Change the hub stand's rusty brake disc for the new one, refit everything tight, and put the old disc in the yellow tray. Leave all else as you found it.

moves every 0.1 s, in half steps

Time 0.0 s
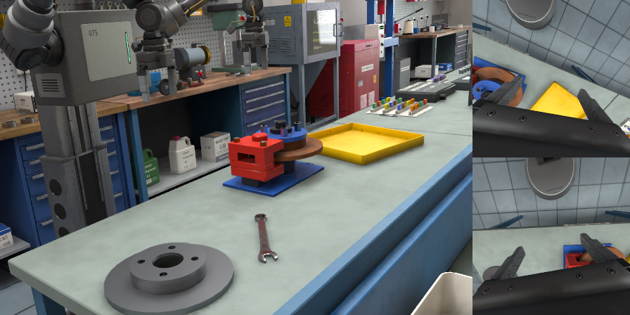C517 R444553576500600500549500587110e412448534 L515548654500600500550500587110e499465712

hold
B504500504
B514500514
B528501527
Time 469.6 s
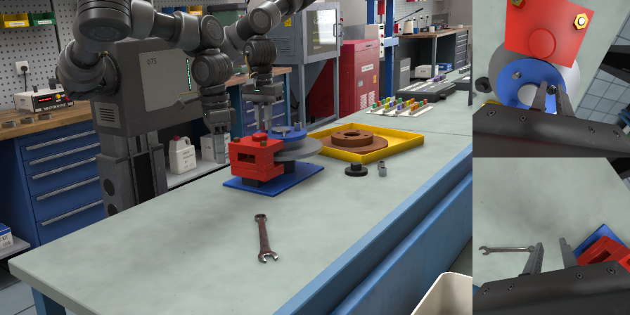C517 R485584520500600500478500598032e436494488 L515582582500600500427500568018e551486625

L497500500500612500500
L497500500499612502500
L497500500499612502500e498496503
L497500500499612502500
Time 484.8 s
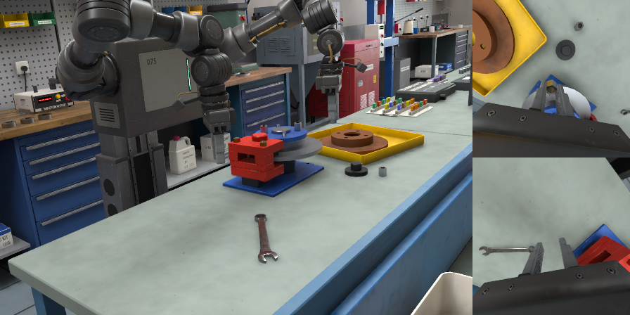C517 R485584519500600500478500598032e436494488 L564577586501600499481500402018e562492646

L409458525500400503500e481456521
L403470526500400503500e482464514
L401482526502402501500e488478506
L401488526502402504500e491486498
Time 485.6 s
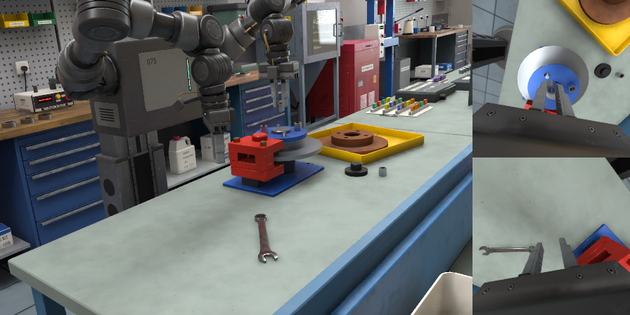C517 R485584520500600500478500598032e436494488 L528569595501600500588499453018e555480648

L488524503500488503500
L497522500
L500516500
L500508500
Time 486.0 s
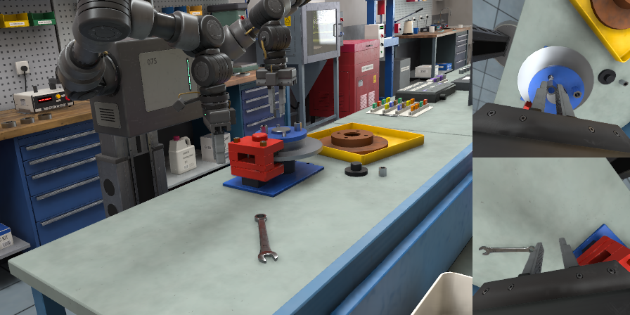C517 R485584519500600500478500598032e436494488 L527573595500600500591500458018e556482646

L499506502
L500504500
L500504500
hold
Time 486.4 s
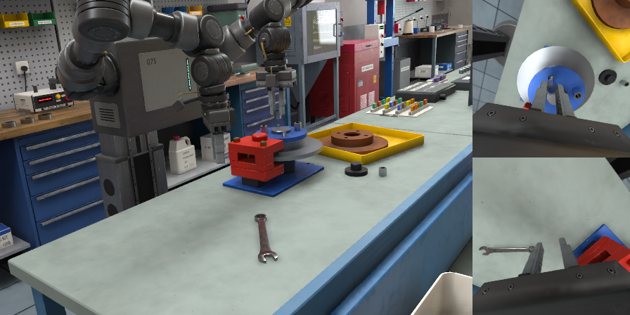C517 R485584519500600500478500598032e436494488 L527574596500600500590500457018e557483646

hold
hold
hold
L500508500
L498516499
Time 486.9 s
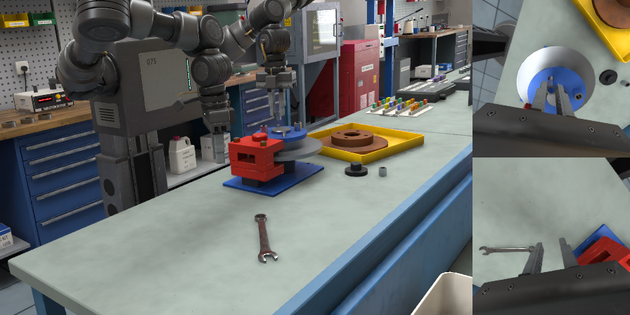C517 R485584520500600500478500598032e436494488 L527576595500600500590500457018e557484645

L498520499
L500518500
L500518500
L500514500
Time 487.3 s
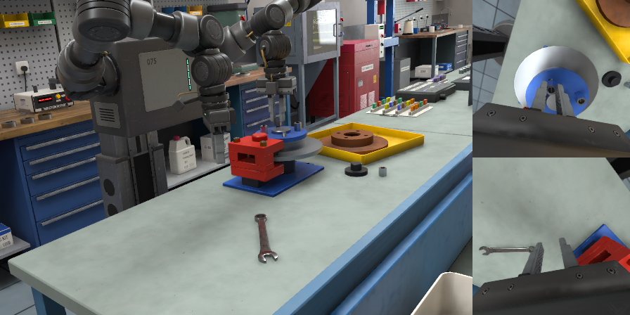C517 R485584519500600500478500598032e436494488 L527580595500600500590500457018e558487643

L500508500
hold
hold
L500500500500518500500
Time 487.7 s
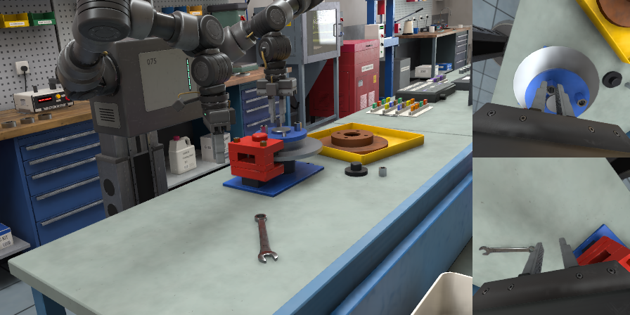C517 R485584519500600500478500598032e436494488 L527580595500600500590500456018e559487643

L500500500500542500500
L500500500500572500500e497496500
L498500499500596500500
L498500499498608499500
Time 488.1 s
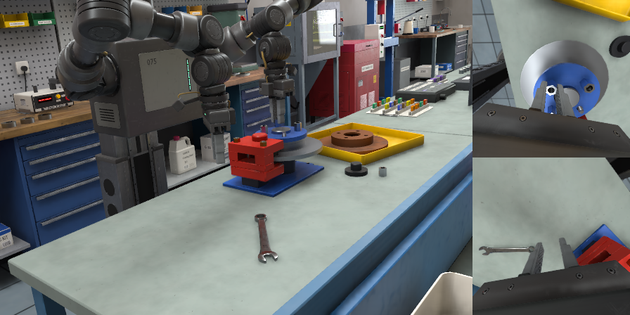C517 R485584520500600500478500598032e436494488 L527580595500600500550500413018e558487643

L498500499500610500500
L498500499500610500500e498498499
L498500499500610500500
L498500499500612500500
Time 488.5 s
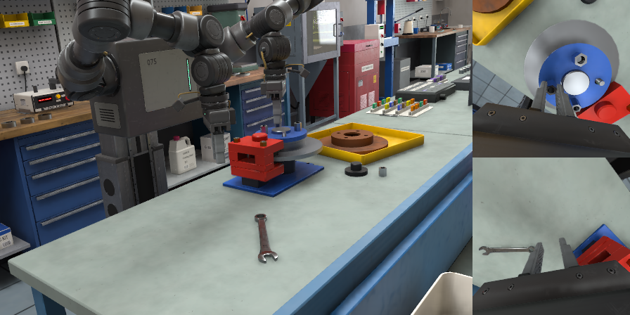C517 R485584520500600500478500598032e436494488 L527581595500600501471501404018e558487642

L498500499499610502500e502500501
L498500499499610502500
L498500499500612500500
L498500499499612502500e500502503
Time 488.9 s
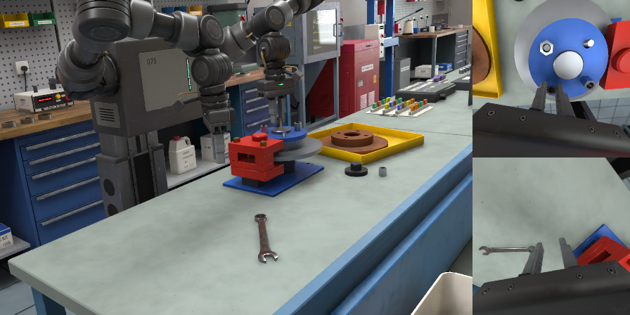C517 R485584520500600500478500598032e436494488 L527581595500600500410500457018e559488642

L498500499499610502500
L498500499500610500500
L498500499500610500500e502502501
L497500500499612502500
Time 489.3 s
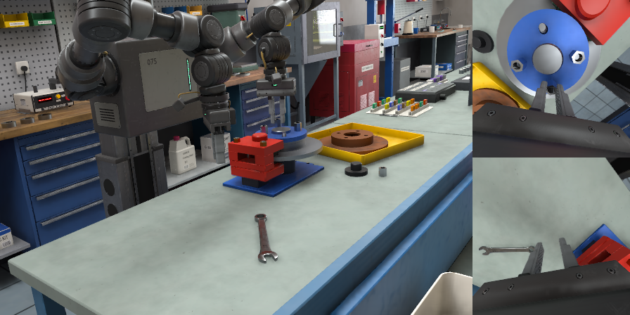C517 R485584520500600500478500598032e436494488 L527581595500600500407500537018e559488642

L497500500500612500500e500500500
L497500500500612500500
L497500500499610502500
L497500500500610500500e500500500
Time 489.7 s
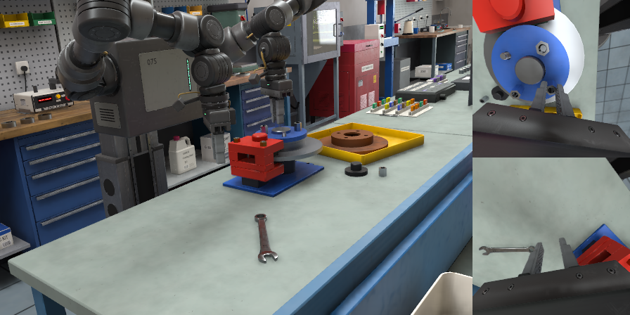C517 R485584519500600500478500598032e436494488 L527581595500600500465500594018e559489642

L497500500500610500500
L497500500500612500500
L499500502500604500500e499500502
L499500502502584501500
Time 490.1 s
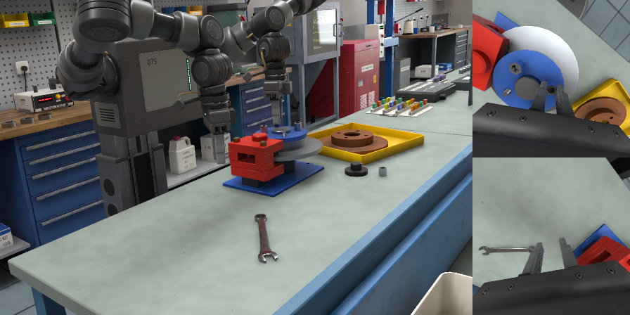C517 R485584519500600500478500598032e436494488 L527581595500600500542500591018e559488643

L499500502502554501510
L499500502500528500500
hold
hold
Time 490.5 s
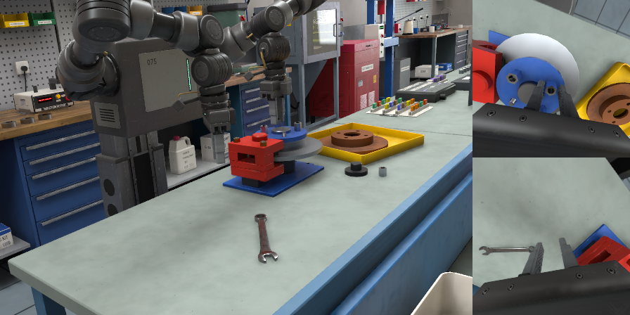C517 R485584520500600500478500598032e436494488 L527581596500600500558500582028e559489643

L500500500502492501500
L501500498500464500500
L500500500500430500500e498496499
L500498500500406500500
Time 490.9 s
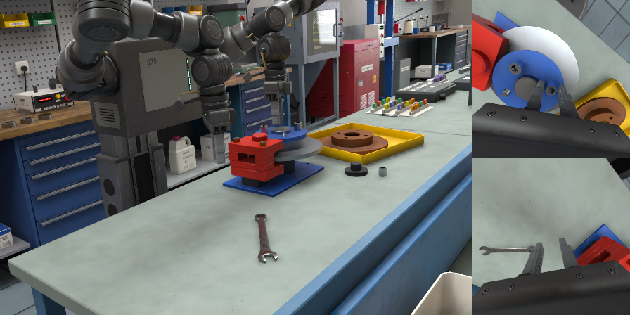C517 R485584519500600500478500598032e436494488 L527581595500600500526500597028e559489642

L500498500500394500500
L500500500500390500500e499498502
L500500500500388500500
L500500500500388500500
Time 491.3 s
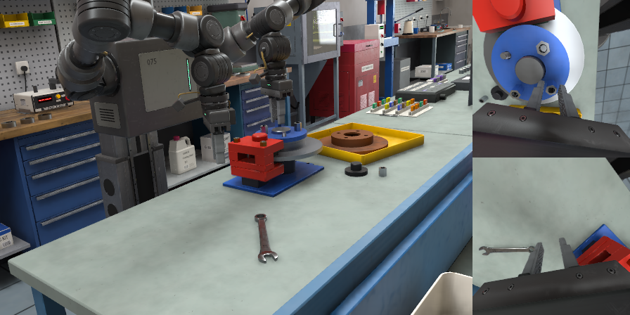C517 R485584519500600500478500598032e436494488 L527581595500600500447500584028e559488643

L499500502500390500500e500498500
L500500500500388500500
L500500500500388500500
L500500500500388500500e497498500
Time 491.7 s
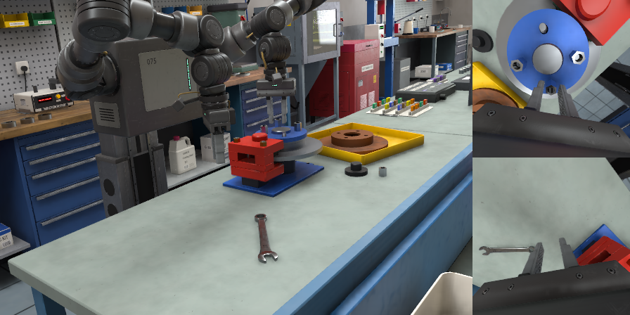C517 R485584519500600500478500598032e436494488 L527581595500600500401500517028e559489642

L500500500500390500500
L498500499500388500500
L497500500500390500500e498496499
L500500500500388500500
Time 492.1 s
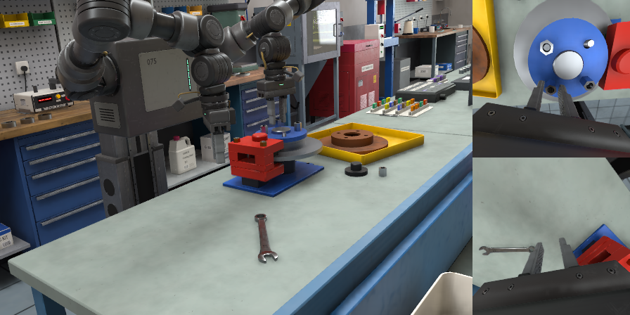C517 R485584519500600500478500598032e436494488 L527581595500600500421500438028e559488643

L500500500500388500500
L500500500500388500500e497498500
L500500500500388500500
L499498502500388500500
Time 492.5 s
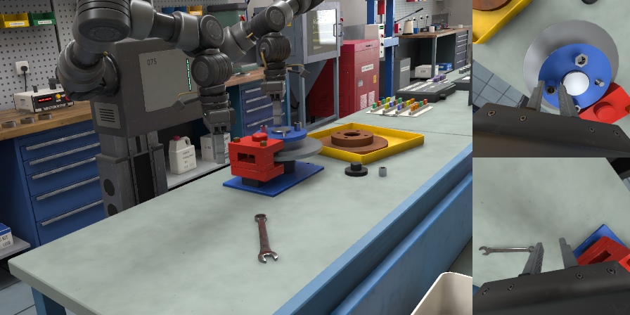C517 R485584519500600500478500598032e436494488 L527581595500600500493500400028e559488643

L499498502500388500500e498496499
L500500500502390501500
L500500500502388501500
L500500500500388500500e497498500
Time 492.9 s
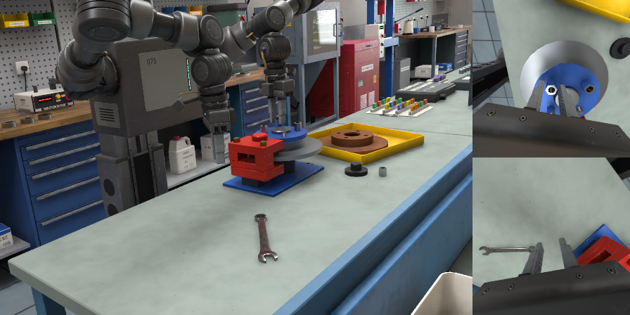C517 R485584519500600500478500598032e436494488 L527581595500600500569500428028e559488643

L500500500500390500500
L500500500500400500500
L500500500500414500500
L500500500500448500500e495496496
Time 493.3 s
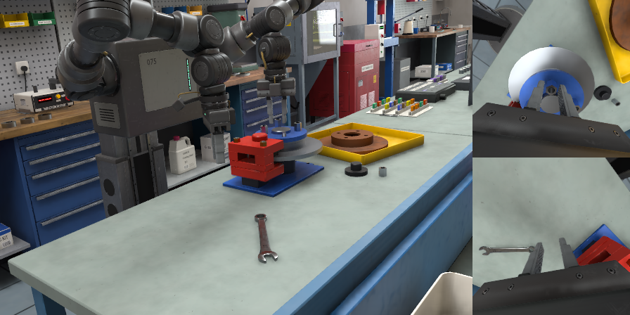C517 R485584520500600500478500598032e436494488 L527581595500600500599500488028e559488643

hold
L498498499500498500500
L500500500500500500482
hold
